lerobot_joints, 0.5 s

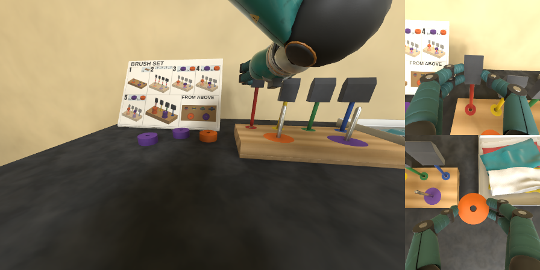R joints 94 132 -73 124 100 -55 115, 415 -486 176, 47 -4 -88, -9 -100 0, 48, tips 0 -32 145, 12 33 147, -12 32 146. L joints 135 14 -110 98 -153 88 37, 579 -149 181, 98 -13 -15, -13 -99 -2, 27, tips 0 23 145, 12 -21 146, -12 -21 146. Torso joints 411. Base. Head 0 20. Camera 193 0 161, 94 0 -34, 0 -100 0
{"right_j1.pos": 93.7, "right_j2.pos": 131.6, "right_j3.pos": -73.2, "right_j4.pos": 124.0, "right_j5.pos": 99.9, "right_j6.pos": -55.5, "right_j7.pos": 114.8, "right_grip.pos": 38, "right_thumb_x.pos": 0.0, "right_thumb_y.pos": -32.3, "right_thumb_z.pos": 145.3, "right_index_x.pos": 11.5, "right_index_y.pos": 32.7, "right_index_z.pos": 146.8, "right_middle_x.pos": -11.5, "right_middle_y.pos": 32.3, "right_middle_z.pos": 146.3, "left_j1.pos": 134.6, "left_j2.pos": 13.7, "left_j3.pos": -109.6, "left_j4.pos": 97.6, "left_j5.pos": -153.2, "left_j6.pos": 87.7, "left_j7.pos": 37.0, "left_grip.pos": 21, "left_thumb_x.pos": 0.0, "left_thumb_y.pos": 23.1, "left_thumb_z.pos": 144.8, "left_index_x.pos": 11.5, "left_index_y.pos": -20.7, "left_index_z.pos": 146.1, "left_middle_x.pos": -11.5, "left_middle_y.pos": -20.5, "left_middle_z.pos": 146.5, "t1.pos": 410.9, "forward.pos": 0.0, "left.pos": 0.0, "turn_left.pos": 0.0, "pan.pos": 0.0, "tilt.pos": 20.1}

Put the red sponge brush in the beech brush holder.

{"right_j1.pos": 93.6, "right_j2.pos": 131.5, "right_j3.pos": -73.2, "right_j4.pos": 124.0, "right_j5.pos": 99.8, "right_j6.pos": -55.4, "right_j7.pos": 114.9, "right_grip.pos": 26, "right_thumb_x.pos": 0.0, "right_thumb_y.pos": -15.4, "right_thumb_z.pos": 141.3, "right_index_x.pos": 11.5, "right_index_y.pos": 17.9, "right_index_z.pos": 143.8, "right_middle_x.pos": -11.5, "right_middle_y.pos": 18.4, "right_middle_z.pos": 143.4, "left_j1.pos": 134.3, "left_j2.pos": 13.7, "left_j3.pos": -109.7, "left_j4.pos": 97.5, "left_j5.pos": -153.4, "left_j6.pos": 87.6, "left_j7.pos": 37.1, "left_grip.pos": 9, "left_thumb_x.pos": 0.0, "left_thumb_y.pos": 7.8, "left_thumb_z.pos": 139.4, "left_index_x.pos": 11.5, "left_index_y.pos": -9.4, "left_index_z.pos": 142.3, "left_middle_x.pos": -11.5, "left_middle_y.pos": -7.7, "left_middle_z.pos": 142.5, "t1.pos": 411.0, "forward.pos": 0.0, "left.pos": -0.1, "turn_left.pos": 0.0, "pan.pos": 0.0, "tilt.pos": 20.1}
